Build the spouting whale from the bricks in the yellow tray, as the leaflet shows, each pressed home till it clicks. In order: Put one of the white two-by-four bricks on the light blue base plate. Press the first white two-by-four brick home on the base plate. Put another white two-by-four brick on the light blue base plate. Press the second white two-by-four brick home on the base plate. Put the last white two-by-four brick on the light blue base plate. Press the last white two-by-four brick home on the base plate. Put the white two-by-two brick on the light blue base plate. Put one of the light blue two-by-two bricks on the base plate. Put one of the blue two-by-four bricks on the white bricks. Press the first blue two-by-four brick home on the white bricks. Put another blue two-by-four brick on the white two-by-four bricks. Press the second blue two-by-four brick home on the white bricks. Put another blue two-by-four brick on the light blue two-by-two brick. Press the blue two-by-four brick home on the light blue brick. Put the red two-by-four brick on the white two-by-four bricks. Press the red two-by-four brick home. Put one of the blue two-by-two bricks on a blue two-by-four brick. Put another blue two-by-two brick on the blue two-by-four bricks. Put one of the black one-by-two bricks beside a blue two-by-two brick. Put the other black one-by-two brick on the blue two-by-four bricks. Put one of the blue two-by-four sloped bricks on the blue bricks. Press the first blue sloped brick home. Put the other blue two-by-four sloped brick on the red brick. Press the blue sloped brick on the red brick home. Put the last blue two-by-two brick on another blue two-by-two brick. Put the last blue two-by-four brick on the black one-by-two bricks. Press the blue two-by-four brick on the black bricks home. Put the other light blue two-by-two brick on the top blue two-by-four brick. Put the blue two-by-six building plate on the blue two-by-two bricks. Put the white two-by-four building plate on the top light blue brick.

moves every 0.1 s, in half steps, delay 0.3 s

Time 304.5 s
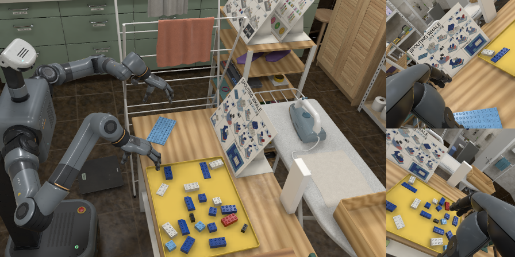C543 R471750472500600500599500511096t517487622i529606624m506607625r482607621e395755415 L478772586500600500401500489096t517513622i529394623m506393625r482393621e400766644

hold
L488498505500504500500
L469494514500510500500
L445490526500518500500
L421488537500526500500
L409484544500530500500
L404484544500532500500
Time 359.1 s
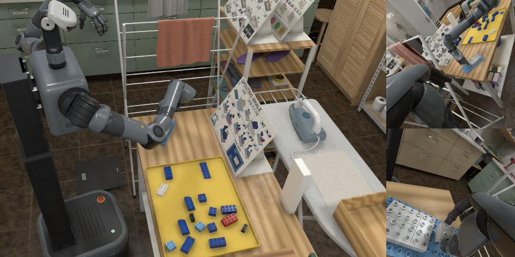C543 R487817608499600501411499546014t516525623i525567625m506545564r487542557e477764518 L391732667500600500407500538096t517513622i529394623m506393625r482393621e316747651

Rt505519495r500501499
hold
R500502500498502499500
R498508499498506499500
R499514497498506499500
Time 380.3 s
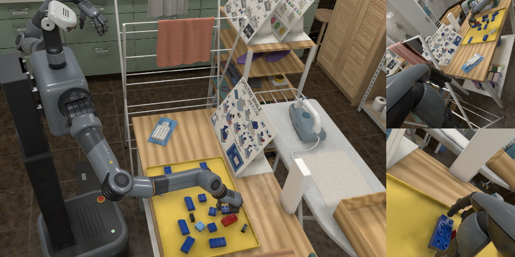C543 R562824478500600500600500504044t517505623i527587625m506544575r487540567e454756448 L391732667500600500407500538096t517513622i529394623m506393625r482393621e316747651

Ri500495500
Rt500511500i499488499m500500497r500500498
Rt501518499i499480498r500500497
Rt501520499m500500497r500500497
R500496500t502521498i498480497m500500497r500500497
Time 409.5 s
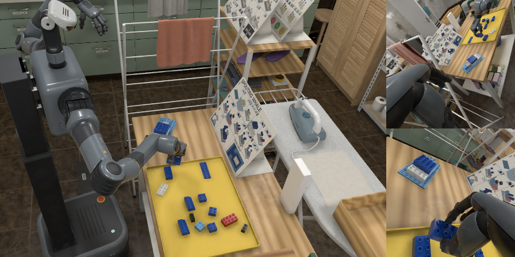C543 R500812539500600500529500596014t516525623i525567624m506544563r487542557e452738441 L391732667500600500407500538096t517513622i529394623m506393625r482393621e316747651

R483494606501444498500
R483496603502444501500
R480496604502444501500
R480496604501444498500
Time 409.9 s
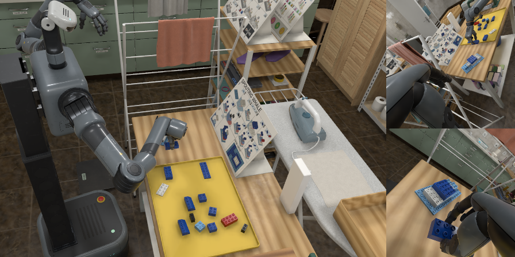C543 R496810565500600500480500598014t516525623i525567624m506544563r487542557e467752457 L392732667500600500407500538096t517513622i529394623m506393625r482393621e316747651

R483498603501444498500
R483498601500444500500
R483500601500444500500
R483502601501444498500
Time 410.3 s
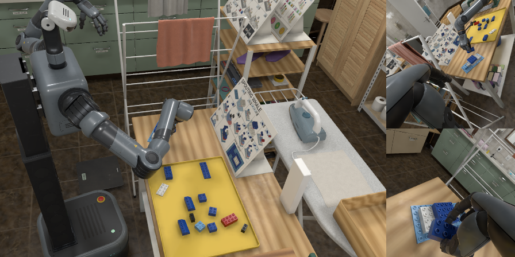C543 R492810588500600500440500580014t516525623i525567624m506544563r487542557e478759483 L391732667500600500407500538096t517513622i529394623m506393625r482393621e316747651

R483506588501452498500t505519495m500501500r500501499
R489514564500466500500
R494514535500480500500
R498508513
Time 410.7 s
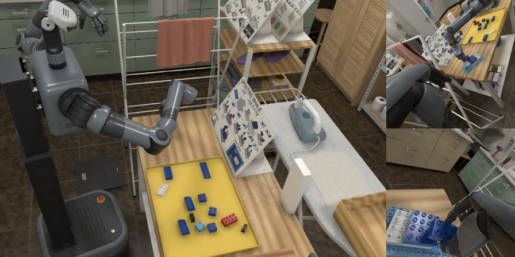C543 R489811608500600500414500551014t517525623i525567624m506545563r486543556e482758513 L391732667500600500407500538096t517513622i529394623m506393625r482393621e316747651

hold
R502498496
R501498498
R500502500
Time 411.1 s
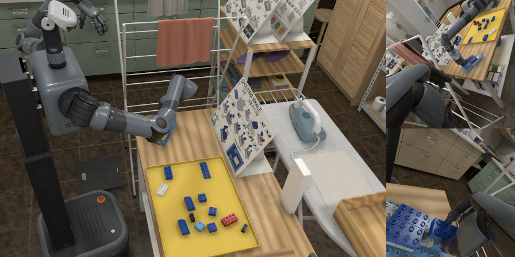C543 R488813611500600500411500546014t517525623i525567624m506545563r486543556e481757521 L391732667500600500407500538096t517513622i529394623m506393625r482393621e316747651

R498506499501502498500
R499512497
R499520497
R499522497
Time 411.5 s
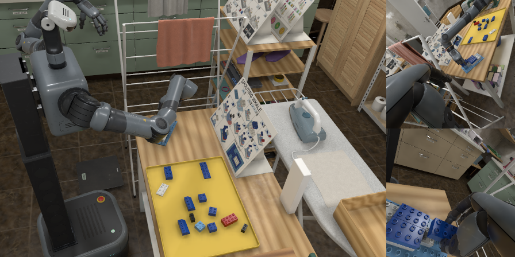C543 R488813611500600500412500547014t517525623i525567624m506545563r486543556e481757520 L391732667500600500407500538096t517513622i529394623m506393625r482393621e316747651

R498518495
R498514495
R499510497
R500510500
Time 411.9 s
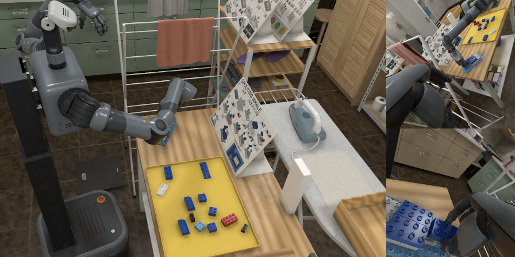C543 R488818610500600500412500547014t517525623i525567624m506545563r486543556e480759520 L391732667500600500407500538096t517513622i529394623m506393625r482393621e316747651

R500510500
R500510500
R500512500
R500514500
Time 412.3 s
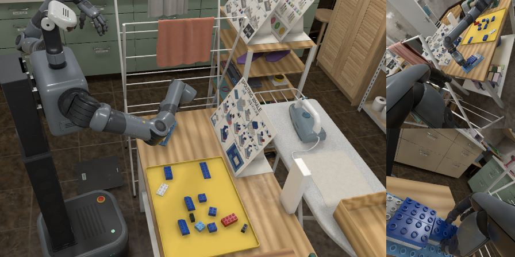C543 R488820610501600500412500547014t517525623i525567624m506545563r486543556e480760520 L391732667500600500407500538096t517513622i529394623m506393625r482393621e316747651

hold
R501512498500500500500
hold
hold
R500506500t502510498i499491498
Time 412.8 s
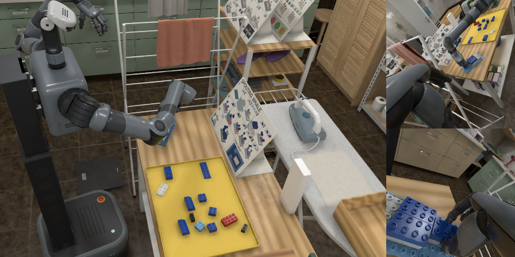C543 R488820610501600501412500547014t517525623i525566624m506545563r486543556e479760520 L391732667500600500407500538096t517513622i529394623m506393625r482393621e316747651

R500502500t500501500i500499500
R500500500t500499500i500501500
R500496500t500499500i500501500
R500486500t500498500i500502500
R500476500t500498500i500502500
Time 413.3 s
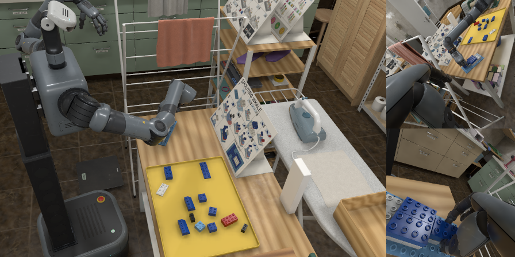C543 R488820610501600501412500547016t517524624i525567625m506545563r486543556e479760520 L391732667500600500407500538096t517513622i529394623m506393625r482393621e316747651

R497472501e508486493
R492472503501500503500t500498500i500502500m500499504r500498504
R479482507m500498507r500497506
R471494510502500505500m500498507r500498507
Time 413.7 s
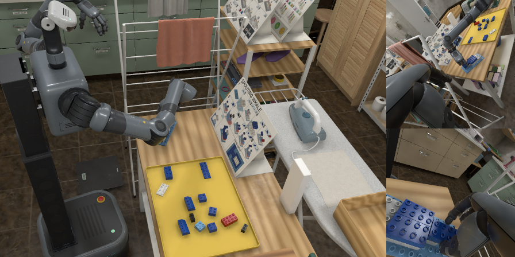C543 R488816610501600501412500547019t517522624i526570625m506545563r486543556e481758519 L391732667500600500407500538096t517513622i529394623m506393625r482393621e316747651

R475504510i500501500m500500506r500499506
R487510505m500501504r500500504
R495516502m500501503r500500503
R500518500m500500502
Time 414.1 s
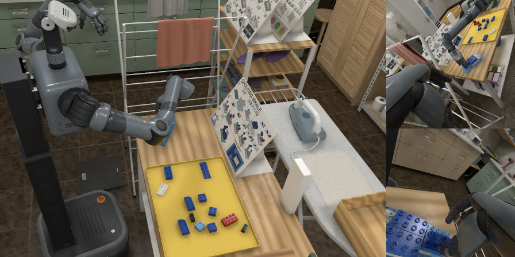C543 R483813612498600502412497547021t517520623i526571625m506543571r487540563e480759519 L391732667500600500407500538096t517513622i529394623m506393625r482393621e316747651

R503524499
R504528497
R504536497499500502500
R503538499
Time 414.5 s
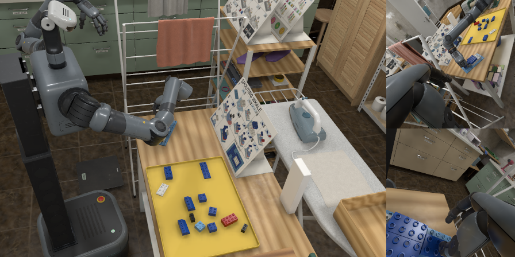C543 R482816612498600502412497547021t517521623i526572625m506544575r487540567e479760520 L391732667500600500407500538096t517513622i529394623m506393625r482393621e316747651

R504538497t499498501
hold
hold
R501514498t498497502
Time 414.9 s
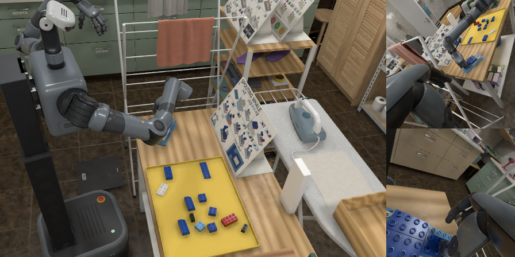C543 R482817612500600501412499547020t518522623i526572625m506544575r487540567e479760521 L391732666500600500407500538096t517513622i529394623m506393625r482393621e316747651

R499490497t498492502i500504500
R504472493502504505500t499485501i501510500
R511460478503510504500t500482499i502514500
R527468444501522503500t500486499i501514500e515492429
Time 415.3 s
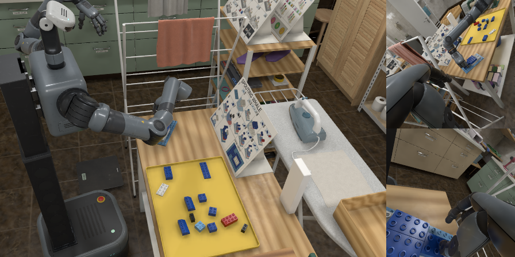C543 R482816612499600501412499547023t516519624i526573625m506544575r487540567e479760520 L391733667500600500407500538096t517513622i529394623m506393625r482393621e316747651

R543484417499536502500t501493499
R552496403499542502500t501498500
R556502400499542502500
R554504404499542502500 L502500501
